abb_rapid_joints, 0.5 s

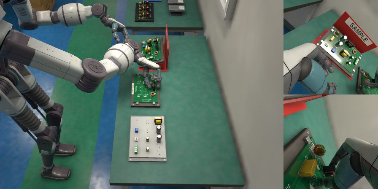R joints 69 0 -96 68 4 -101 64, 706 78 45, 12 -71 -70, 99 2 16, 15, tips 21 34 153, 23 83 155, 9 56 86. L joints -10 30 24 106 76 -58 43, 492 427 101, 27 -87 -41, -78 -45 44, 30, tips 21 -33 153, 30 -83 154, 6 -83 154. Torso joints 546. Base. Camera 669 -1013 1122, -2 69 -73, 100 4 1
T_ROB_R: MoveAbsJ [68.7,0.1,-96.4,68.1,3.9,-101.4,64.2], vmax, fine, tool0;
T_ROB_R: g_MoveTo 14.8;
T_ROB_R: Set_thumb [21.4,34.1,153.4];
T_ROB_R: Set_index [23.1,82.7,155.5];
T_ROB_R: Set_middle [8.9,55.8,86.5];
T_ROB_L: MoveAbsJ [-9.8,29.9,24.3,106.5,76.1,-58.1,43.4], vmax, fine, tool0;
T_ROB_L: g_MoveTo 29.7;
T_ROB_L: Set_thumb [21.5,-33.1,153.4];
T_ROB_L: Set_index [29.7,-83.0,154.5];
T_ROB_L: Set_middle [6.0,-83.4,154.3];
Set_torso [546.2];
Set_base [0.0,0.0,0.0];

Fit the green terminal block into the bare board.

T_ROB_R: MoveAbsJ [70.2,0.9,-96.6,70.7,5.2,-103.0,64.0], vmax, fine, tool0;
T_ROB_R: g_MoveTo 14.0;
T_ROB_R: Set_thumb [21.6,34.4,153.4];
T_ROB_R: Set_index [23.1,81.7,154.5];
T_ROB_R: Set_middle [8.9,55.4,90.6];
T_ROB_L: g_MoveTo 30.2;
T_ROB_L: Set_thumb [21.2,-32.5,153.2];
T_ROB_L: Set_index [29.7,-82.6,154.7];
T_ROB_L: Set_middle [6.0,-83.7,154.0];
Set_base [0.1,0.0,0.0];
